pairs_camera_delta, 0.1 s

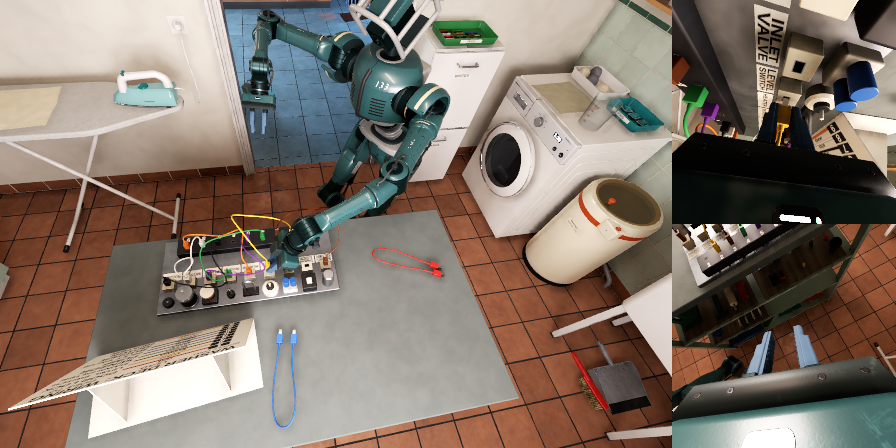R -281 -340 1161, -10 95 31, -99 -11 1, 28. L -202 129 991, -61 53 59, 18 81 -55, 17. Base. Camera 968, 6 -57 -82

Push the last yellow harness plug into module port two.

L: position x=+0 y=+5 z=+7 rotation rx=+0.0 ry=+0.0 rz=-0.1 grip=-17 | base forward=+0 left=+0 turn_left=+0.0
